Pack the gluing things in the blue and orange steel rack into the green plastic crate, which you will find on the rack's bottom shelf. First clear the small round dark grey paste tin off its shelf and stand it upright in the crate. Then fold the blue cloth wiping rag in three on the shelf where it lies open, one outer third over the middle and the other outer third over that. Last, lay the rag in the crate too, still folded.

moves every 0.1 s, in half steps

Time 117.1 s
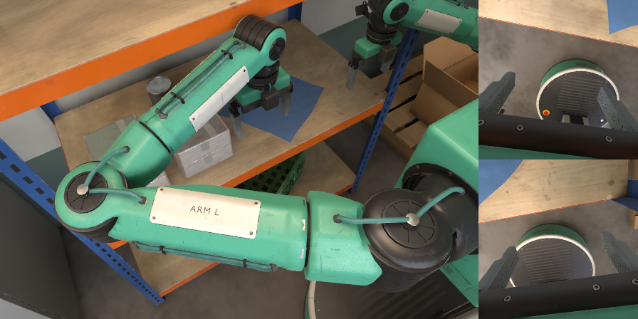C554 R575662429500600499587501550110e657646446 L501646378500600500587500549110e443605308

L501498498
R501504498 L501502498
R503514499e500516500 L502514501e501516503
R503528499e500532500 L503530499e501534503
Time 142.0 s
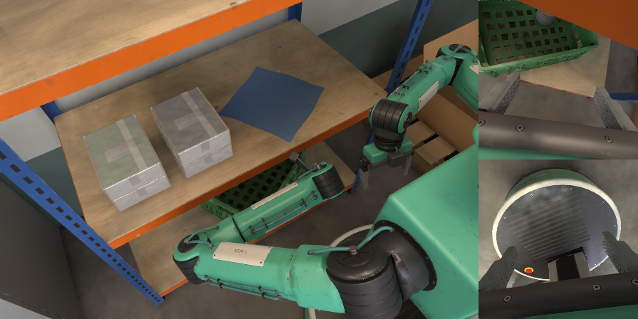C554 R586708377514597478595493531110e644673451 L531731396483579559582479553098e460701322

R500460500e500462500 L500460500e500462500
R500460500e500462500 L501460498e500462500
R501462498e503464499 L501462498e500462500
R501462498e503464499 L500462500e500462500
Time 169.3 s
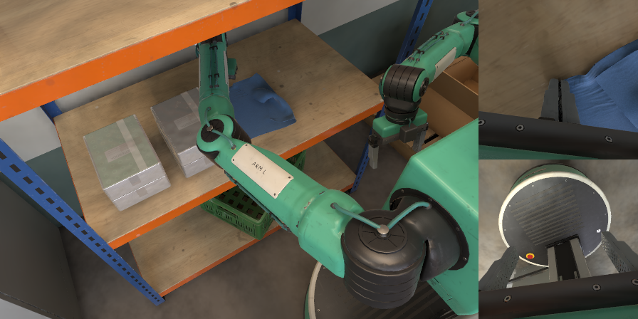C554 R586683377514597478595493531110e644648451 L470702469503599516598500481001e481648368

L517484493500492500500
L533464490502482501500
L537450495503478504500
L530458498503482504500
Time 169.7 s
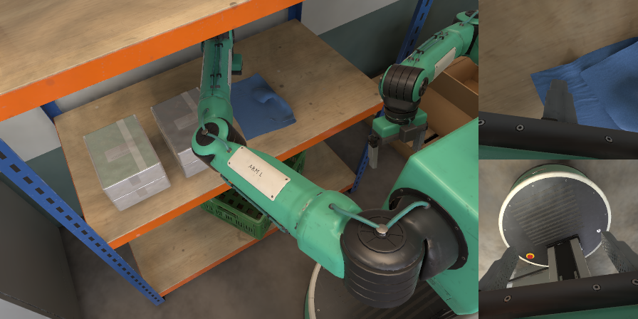C554 R586683377514597478595493531110e644648451 L474698468501599517599501490000e478648366

hold
hold
hold
hold
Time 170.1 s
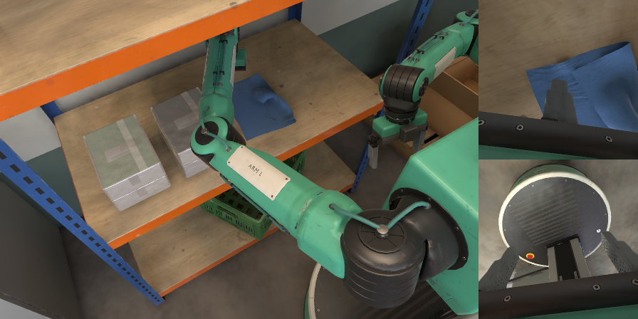C554 R586683377514597478595493531110e644648451 L477694468499598518600502496000e478647366

L492498498497508501540
L483500498495516502540
L477502497491522500530
L474504497491526500509
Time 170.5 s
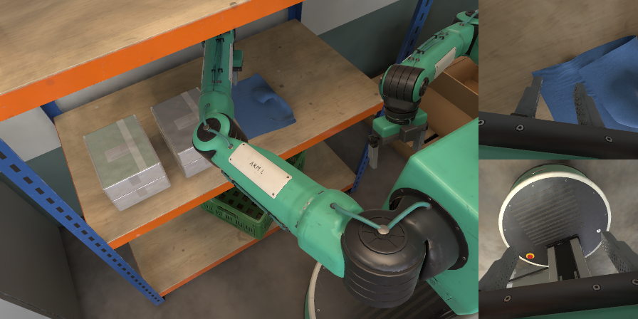C554 R586683377514597478595493531110e644648451 L474695468499599515599502488042e479646368

L474502497490528501500
L472504496490528501500
L479508497490522501500
L483514498495516502500
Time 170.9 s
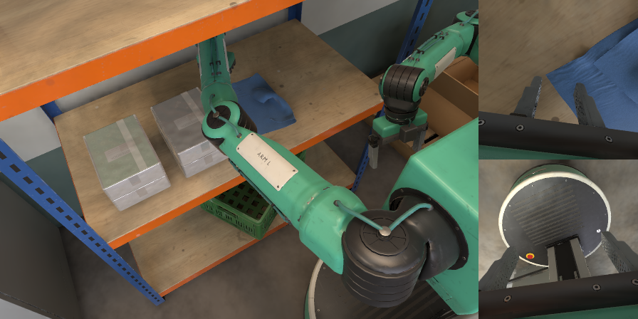C554 R586683377514597478595493531110e644648451 L468697468502600506594500467043e485642373

L492524498
L497532496
L502522496
L499504497500500500500
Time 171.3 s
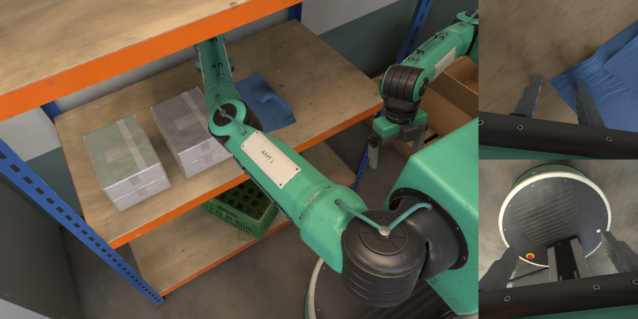C554 R586683377514597478595493531110e644648451 L467702468502600505593500463043e488643374

L499496497
hold
hold
L502498496
L502500496
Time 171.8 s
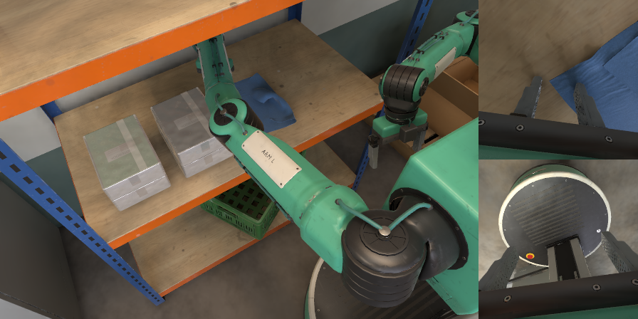C554 R586683377514597478595493531110e644648451 L467702468502600505593500463043e488643375

L502502496
L502504496
L502506496
L501508498
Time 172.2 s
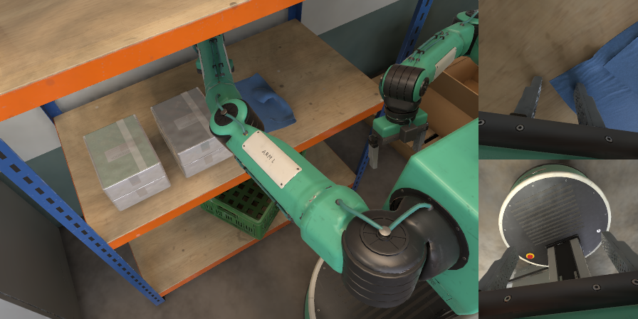C554 R586683377514597478595494531110e644648451 L467703468502600505593500463043e488643375

hold
L504506497499500502492
L507506495
L507506495502500501490
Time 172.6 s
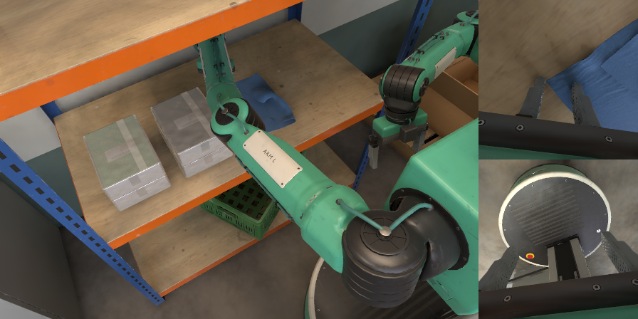C554 R586683377514597478595494531110e644648451 L467703468502600504593500463035e489643375

L508506493
L508506493500500500490
L508506493
L510506494500500500492
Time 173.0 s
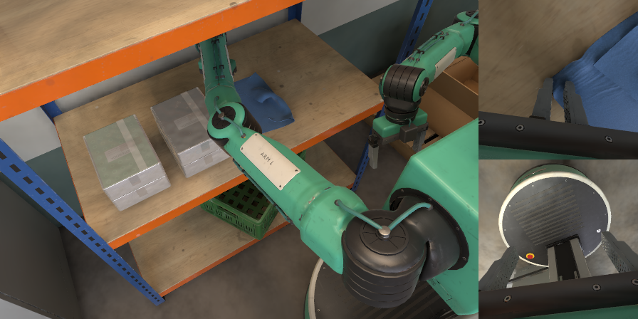C554 R586683377514597478595494531110e644648451 L469703467502600505593500463015e487645373

L514506492500500500492
L511508492500500500495
hold
hold
L502506496
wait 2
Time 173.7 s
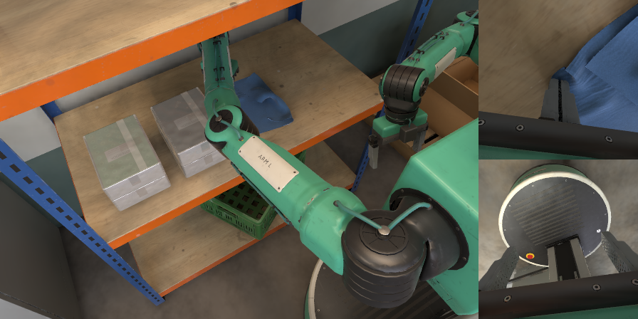C554 R586683377514597478595493531110e644648451 L470703467501600505593501463002e485646372

L513486500503490499500
L528466504504480500500
L535452507505474503500
L537450511505472507500
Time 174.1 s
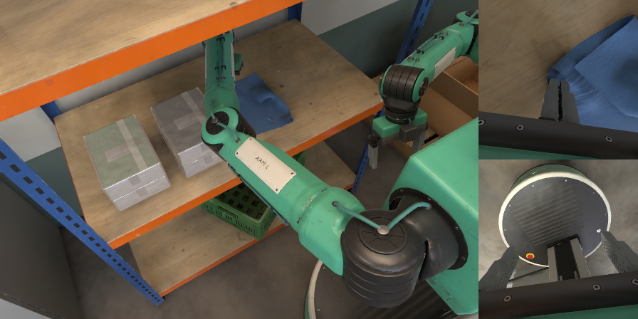C554 R586683377514597478595493531110e644648451 L475697468500600508597502474002e483645371

L534458512505470512500
L531466510504470514500
L530472512505468516500
L532476513504468518500
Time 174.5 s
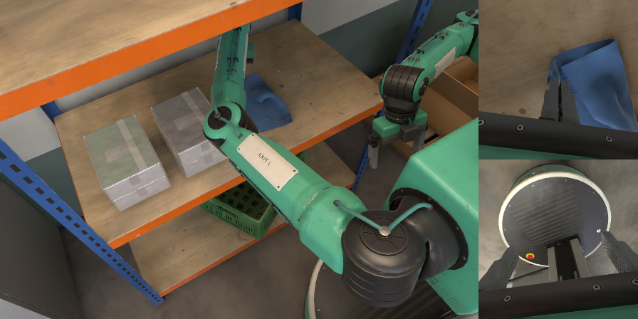C554 R586683377514597478595493531110e644648451 L482690471488599510599513497001e485643373

L533484511504468518500
L533490511508468515500
L530498512510470515500
L530506512512470516500
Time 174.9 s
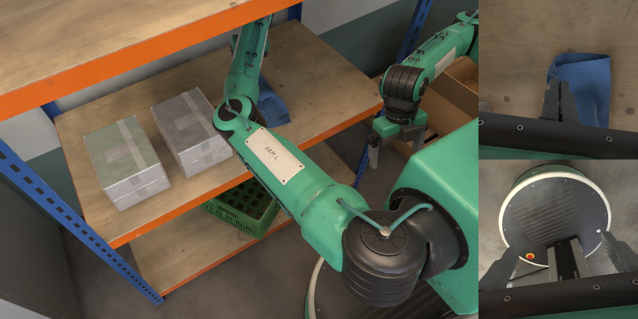C554 R586683377514597478595493531110e644648451 L488688474474596510595524521001e491642376

L528510511511468517500e533502515
L529512509512468516500e536502522
L527516510511470517500
L527526510510474519500
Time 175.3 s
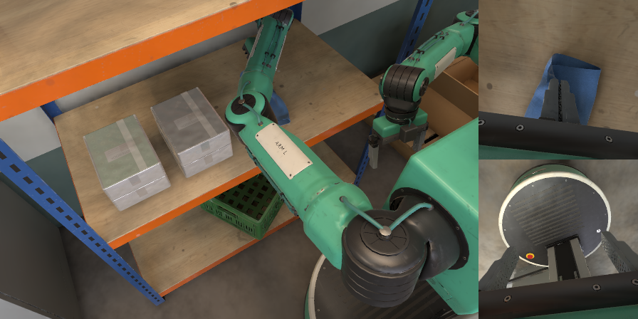C554 R586683377514597478595493531110e644648451 L494690476461592510585531542001e498643380

L525528509510476519500
L521530507510476519500
L516526504509480516500
L512520502507486513500
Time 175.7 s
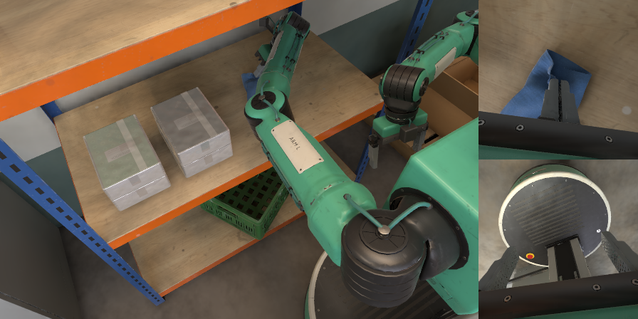C554 R586683377514597478595494531110e644648451 L499697478446584508570540560001e508646384

hold
L501500498502498501529
L499498497500500500500
hold
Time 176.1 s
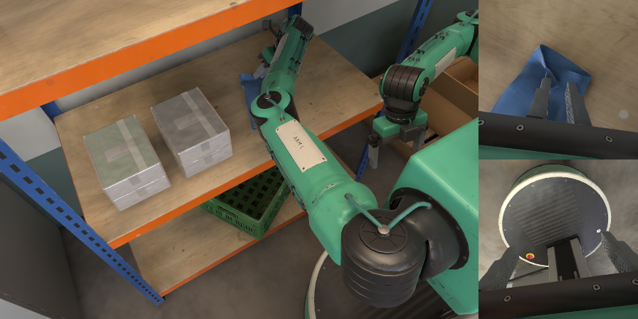C554 R586683377514597478595494531110e644648451 L499699479443582507566541563030e510647384

L501498498
hold
hold
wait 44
L501494498
